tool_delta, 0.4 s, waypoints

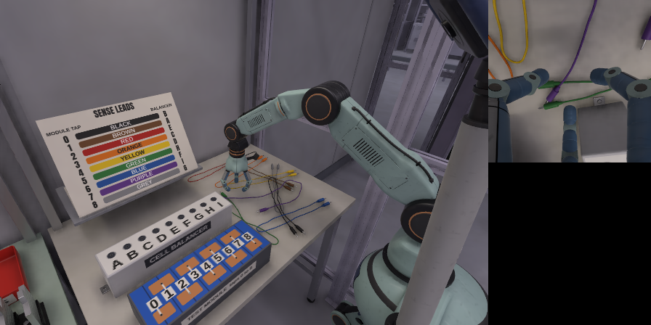R -14 665 858, -1 100 0, 1 0 -100, 56, tips 0 -36 147, 31 18 147, -31 18 147. Base. Camera 742, 2 54 84, 100 -3 0

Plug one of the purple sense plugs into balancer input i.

R500502510500500500489t500506486i494497486m506496486
